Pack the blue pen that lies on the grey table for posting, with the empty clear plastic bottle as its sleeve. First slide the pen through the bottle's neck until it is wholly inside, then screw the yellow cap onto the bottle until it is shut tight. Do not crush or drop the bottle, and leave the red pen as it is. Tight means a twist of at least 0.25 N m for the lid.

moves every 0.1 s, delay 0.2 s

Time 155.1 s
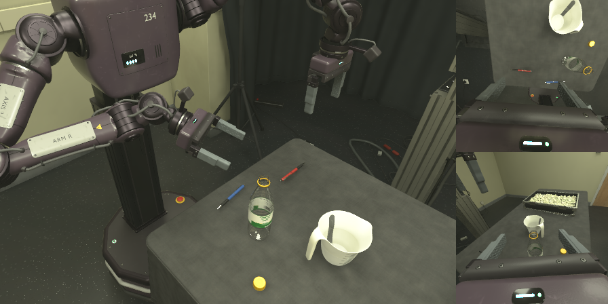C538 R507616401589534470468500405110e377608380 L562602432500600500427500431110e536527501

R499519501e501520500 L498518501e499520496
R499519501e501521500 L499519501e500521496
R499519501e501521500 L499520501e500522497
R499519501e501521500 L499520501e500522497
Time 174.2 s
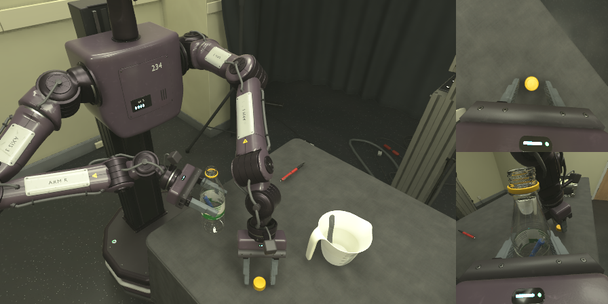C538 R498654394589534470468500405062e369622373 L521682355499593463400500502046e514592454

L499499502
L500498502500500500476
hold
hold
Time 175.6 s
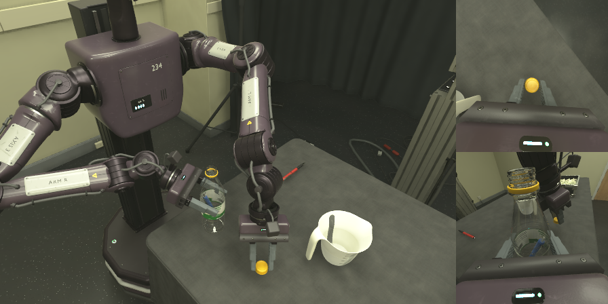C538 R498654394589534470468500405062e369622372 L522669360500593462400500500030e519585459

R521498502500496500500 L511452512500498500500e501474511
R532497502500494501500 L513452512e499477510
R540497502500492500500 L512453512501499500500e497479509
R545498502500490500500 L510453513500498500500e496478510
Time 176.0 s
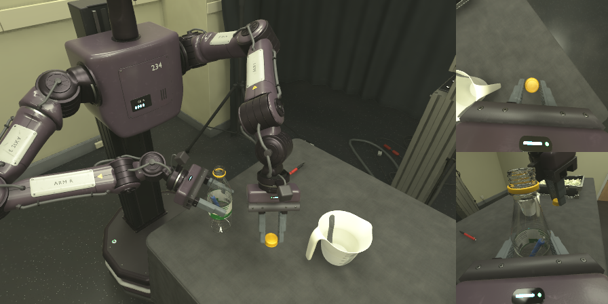C538 R505653394590534474472500404062e372623372 L527648364501593462400500497030e522573465

R546500502500489500500 L505454516
R540505502500491500500e533502499 L494462524500499500500
R530511502500493500500 L484473531501498500500
R515515502499495500500 L481487538
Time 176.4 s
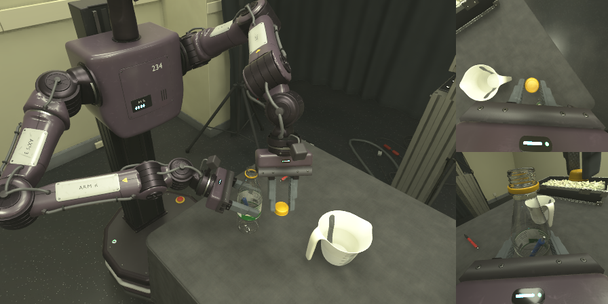C538 R525653394593534487486500401062e387624370 L530628370502593462400500495030e522562472

R504515502 L483498543500499501500
R500509501 L490503542500499501500
L497504538e513499529
L499504530501499500500
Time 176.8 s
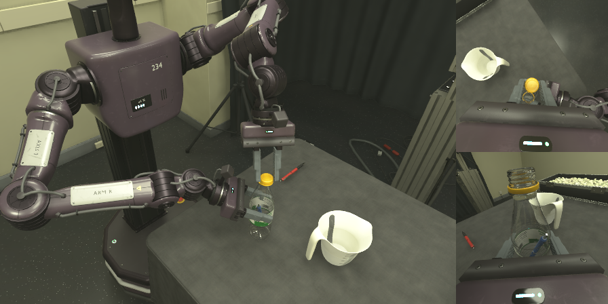C538 R531660395594534493492500400062e394626370 L523623387503593462400500492030e528556486

L500503522
L500502512500499500500
hold
R499500501500500500500
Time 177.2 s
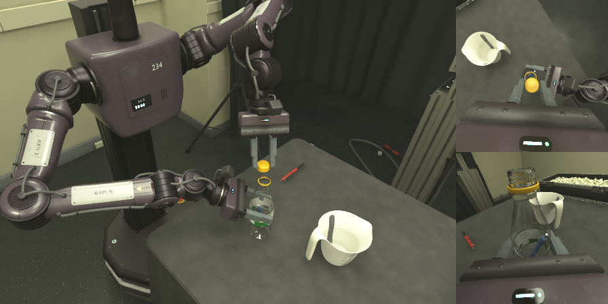C538 R531660395594534493492500400062e394627370 L523625399504593463400501491030e533556498

hold
hold
hold
L501501492
L503503485
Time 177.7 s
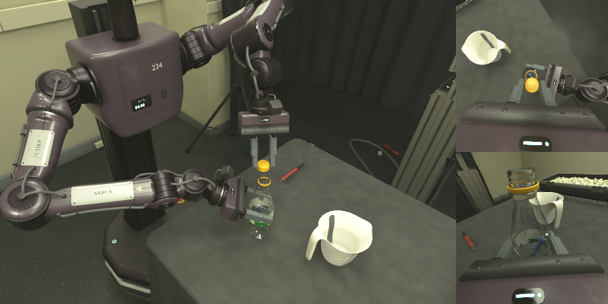C538 R531660395594534493492500400062e394627370 L523625399504593463400500491030e534556499

R500500500 L502506489
L500508497
L499508501
L500508502
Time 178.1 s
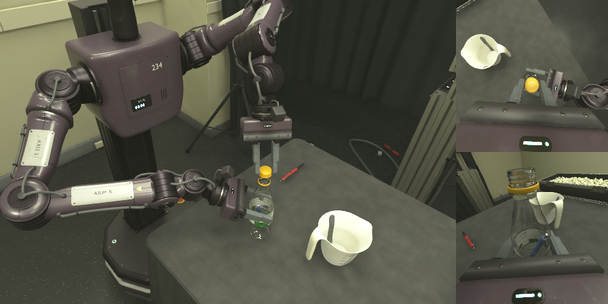C538 R531660395594534493492500400062e394627370 L524627395504593463400500491030e533557495

L499507501
L499506501500502500500
L499503501500513500500
L499502501500526500500e501501502
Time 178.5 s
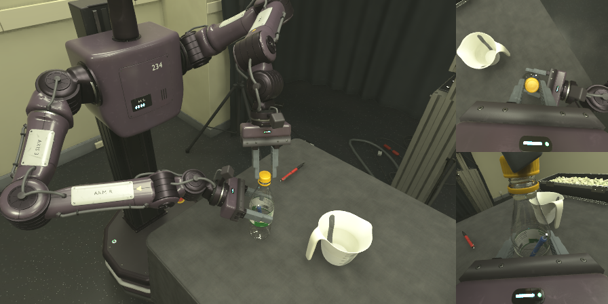C538 R531660395594534493492500400062e394627370 L524631395504593463400500491030e534559494

L499502501500538500500
L498502501501547500500
L498502502501550500500e491496483
L498502502500549500500
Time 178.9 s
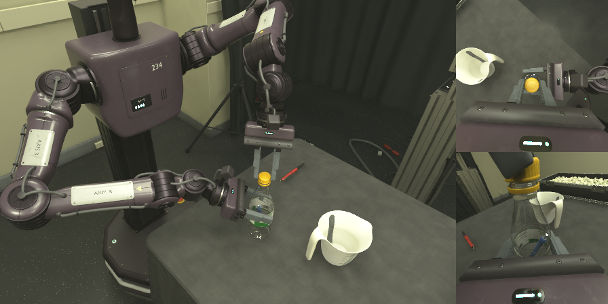C538 R531660395594534493492500400062e394627370 L524631395490593464404500527030e534559496

L498501502500540500500
L498501502500529500515
L498501502500516500511
hold
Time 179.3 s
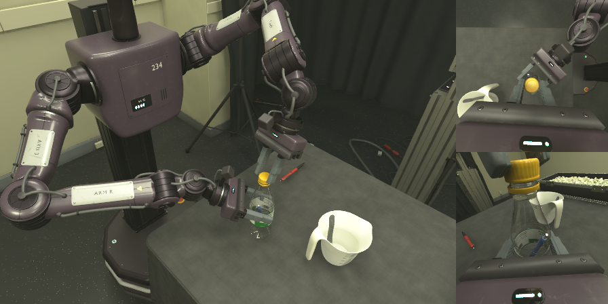C538 R531660395594534493492500400062e394627370 L524631395469593479443500582030e529557488

hold
hold
hold
L499499501500500499500
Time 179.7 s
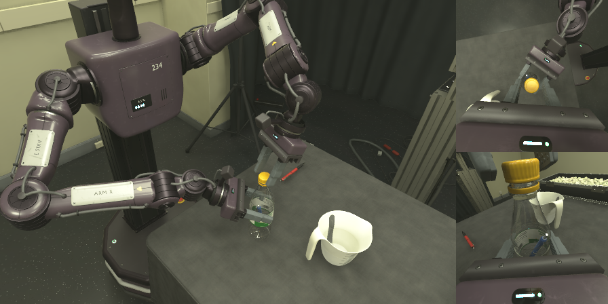C538 R531660395594534493492500400062e394627370 L523632395466593484455500590045e527556485

L500499501502500496500
L500498501504500493500
L500499501505500489500
L500500502506500486500
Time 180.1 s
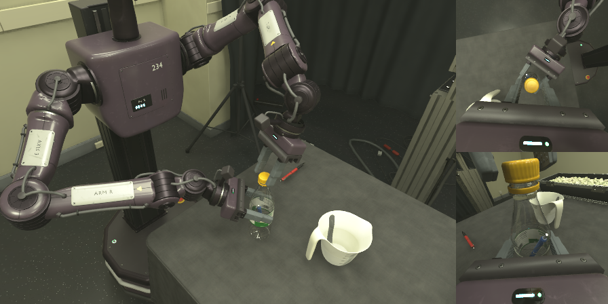C538 R531660395594534493492500400062e394627370 L523632395469594485455500590041e526555484

L500500502507500486500
L501501502507500486500
L501501502506500488500e480500481
L500500501504500492480
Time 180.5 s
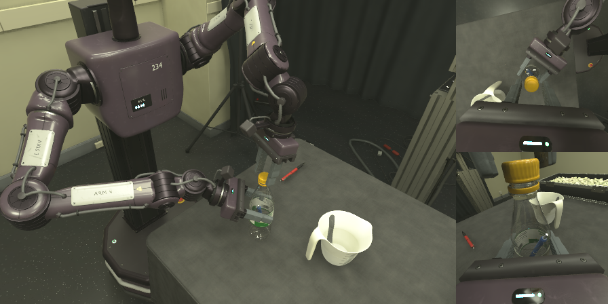C538 R531660395594534493492500400062e394627371 L524632395487599494456500590041e517551478

L500500501502500496500
hold
L500499502
hold
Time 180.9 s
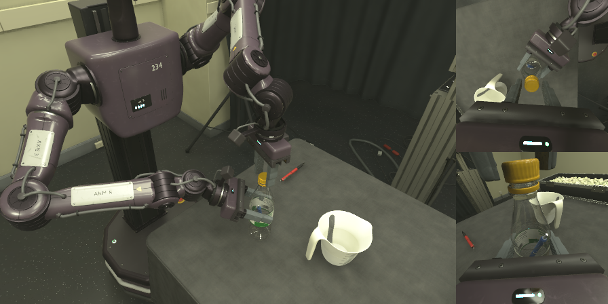C538 R531660394594534493492500400062e394627370 L524632395500600500455500590041e510550473

hold
L500500501500502500500
L500500502500514500500e501504496
L499500502500528500500
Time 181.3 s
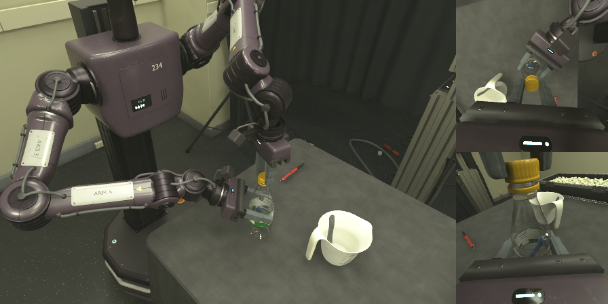C538 R531660395594534493492500400062e394627370 L524632395500600500455500590030e510550473

L500500502500540500500e500503497
L499500501500548500500e501504496
L500500501500552500500e500503497
L499500502500553500500e499502497
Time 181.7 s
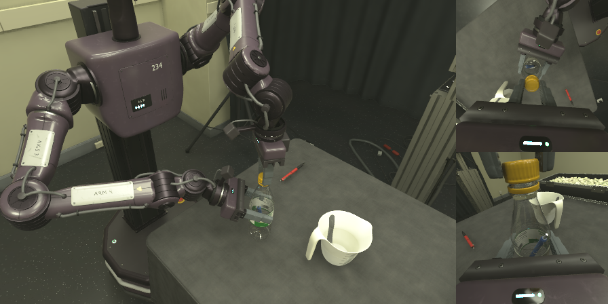C538 R531660395594534493492500400062e394627370 L524632395500600500493500600030e510550472

L499500502500553500500e499502498
L499500501500553501500e500502497
L500500501500553501500e499501497
L500500502500553500500e499502498
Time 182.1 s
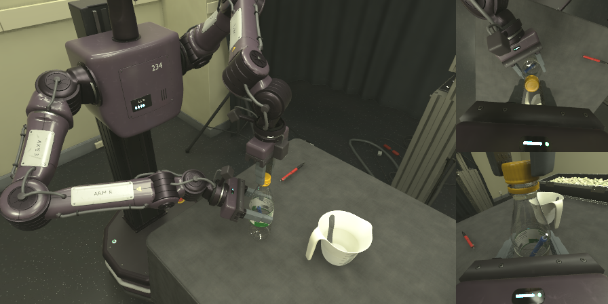C538 R531660394594534493492500400062e394627370 L524632395501600500567499574030e510550472

L499500502500553500500e499502498
L499500502500553501500e499502497
L500500501500553501500e500502497
L499500502500553501500e500503496
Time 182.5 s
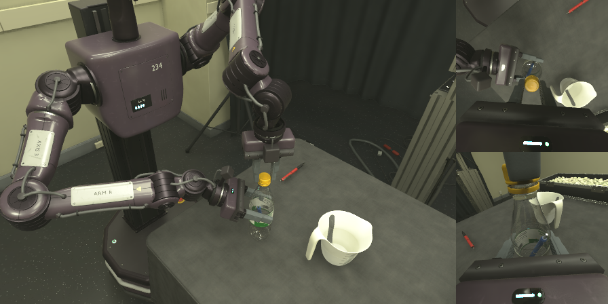C538 R531660394594534493492500400062e394627370 L524632395501600500600499501030e510550473

L499500502500553500500e500503496
L499500502500553500500e499502496
L499500502501553501500e497500496
L500500502501552501500
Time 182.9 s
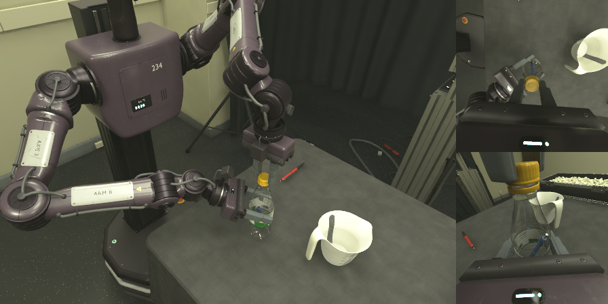C538 R531660394594534493492500400062e394627370 L524632395501600500570499428030e510550473

L499499502501546500500
L499499502501539500500
L500500502500531500500
L500500502500523500500
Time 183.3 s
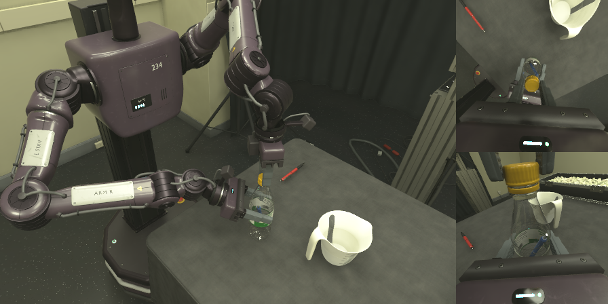C538 R531660394594534491491500400062e394627371 L524632395500600500501500400031e508547473

L500500502500513500500
hold
hold
R499499502501499500504
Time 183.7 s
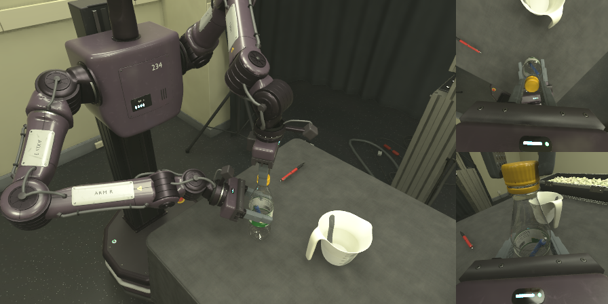C538 R531660394593535491491499400062e395627371 L524632395500600500468500405031e506546474

hold
R500499502500497499500
R500499502500494499500
R499499502500493500500
R500499502501493500500
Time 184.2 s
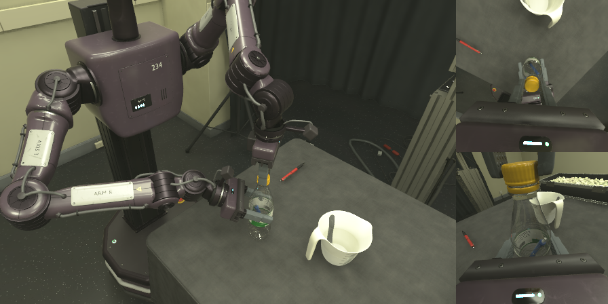C538 R531660395594534494494500400062e394627371 L524632396500600500468500405031e506546474

R500499502501493500504
R500499502500494500500
L500500502500501500500
hold
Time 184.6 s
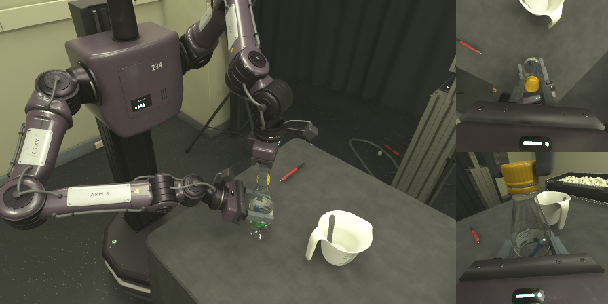C538 R531660395594535503503500400060e393625370 L524632395500600500468500405031e506546474

R500499501500499500504
hold
L500500501500502500500
L499500502500506500500
L499500502500510500500
L500500502500508500500
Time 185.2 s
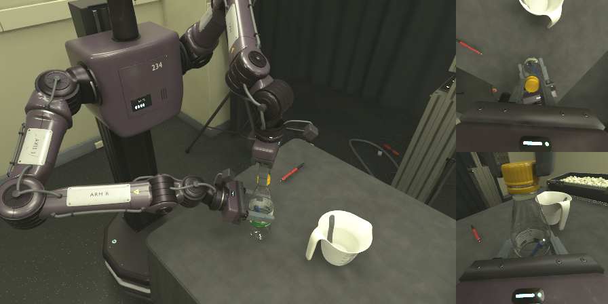C538 R531660395594535504504500400060e393625370 L524632395500600500466500406031e506546474

hold
R500499502
hold
R500499502501499499530 L500500502500502500525
hold
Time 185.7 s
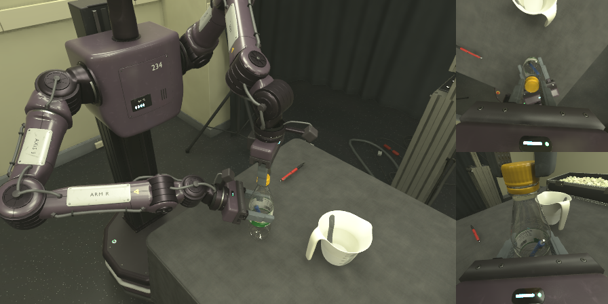C538 R531660395594535504504499400060e393625370 L524632395500600500460500408030e505545474

hold
R499499502501498500500
hold
L499499501500500500500
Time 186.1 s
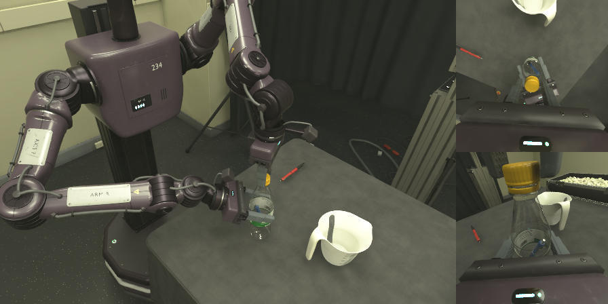C538 R531660396594534504504500400071e393625370 L524633396500600500459500409046e505545474

R499499501500500500514 L499497501500500500514
R491496501 L500492501
R481493500 L500485502
R471489499 L499478502
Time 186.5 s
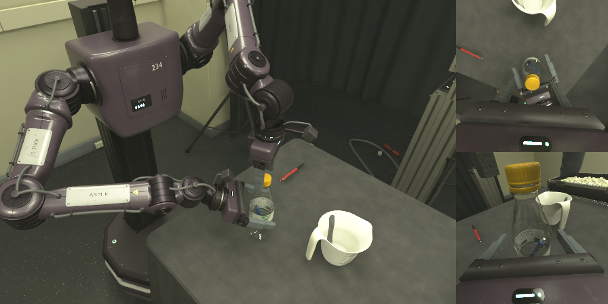C538 R530659395594534505505500400104e393625370 L524632395500600500458500409070e505545474

R465486499e467486498 L499474501
R462486499e464484500 L499472501
R463486499e464484503 L500472501
R469488500 L501476501
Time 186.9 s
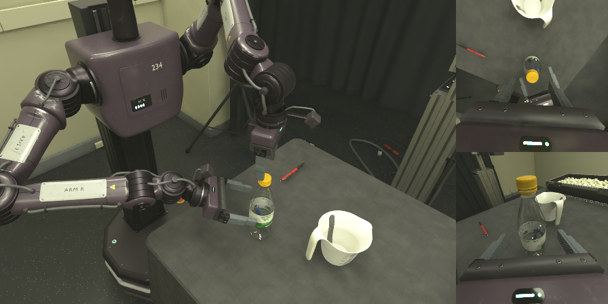C538 R516655395594534505505500400104e381621369 L524622395500600500458500409070e502542475

R477490500 L500482502
R488495501 L500490502
R497498501
hold
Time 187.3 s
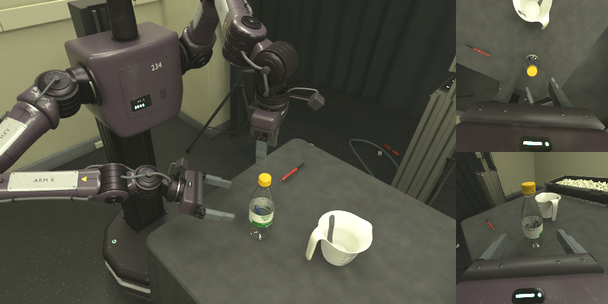C538 R504650394594534505505500400104e367614371 L524613395500600500458500409070e497540476

hold
hold
hold
R499499501
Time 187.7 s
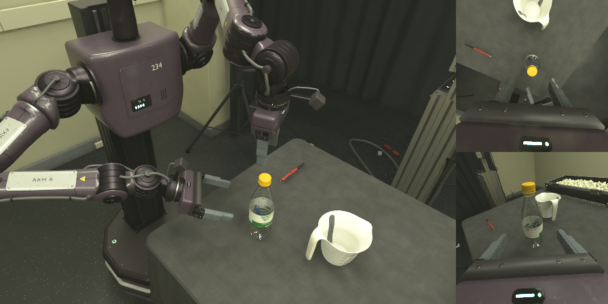C538 R504650394594534505505500400104e366614371 L524613395500600500458500409070e497540476

L500499502
hold
R500499501
hold
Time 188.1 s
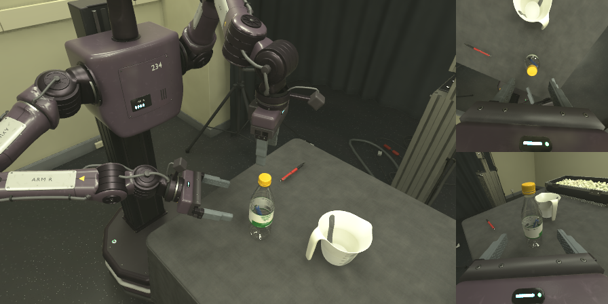C538 R503650394594534505505500400104e365614371 L524613395500600500458500409070e497540476

hold
hold
hold
hold
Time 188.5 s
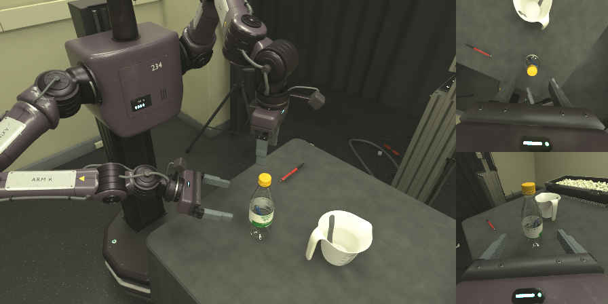C538 R503650394594534505505500400104e365614371 L524613395500600500458500409070e497540476

hold
hold
hold
hold
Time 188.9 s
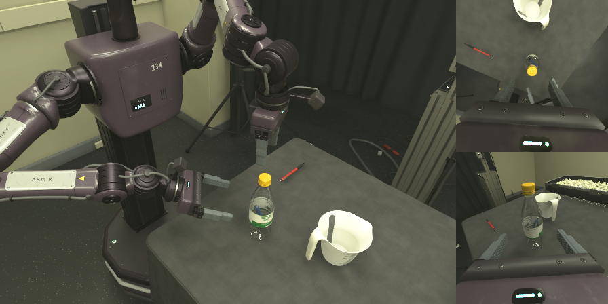C538 R503650394594534505505500400104e365614371 L524613395500600500458500409070e497540476

done
